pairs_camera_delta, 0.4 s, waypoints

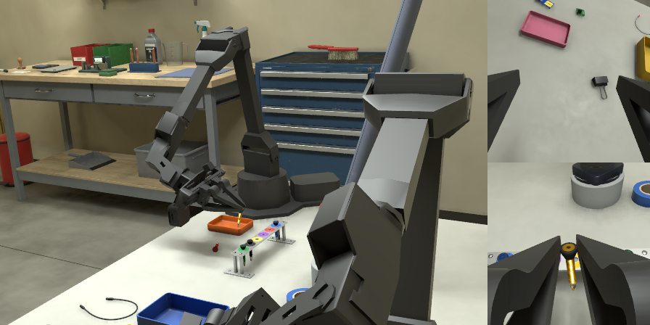R -11 90 1304, 84 45 -29, -45 31 -84, 10. L -66 207 574, -67 47 57, 34 -50 80, 66. Camera 551, -6 -96 -27

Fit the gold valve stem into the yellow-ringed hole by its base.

R: position x=+35 y=+8 z=-18 rotation rx=-0.6 ry=+0.0 rz=+0.1 grip=-10
